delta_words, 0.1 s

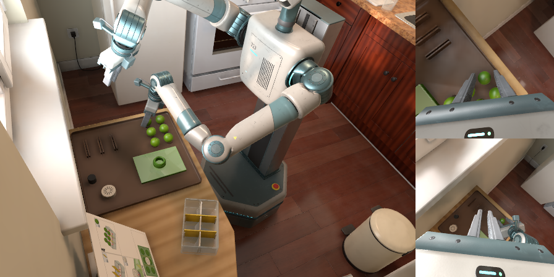R -255 678 815, -37 90 22, 50 -1 86, 17. L -168 1002 954, -29 95 11, 12 -8 99, 54. Base. Camera 1041, 8 75 65, 99 -11 0

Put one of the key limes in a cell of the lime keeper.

L right 0 tipaway 0 close 19 B500500500
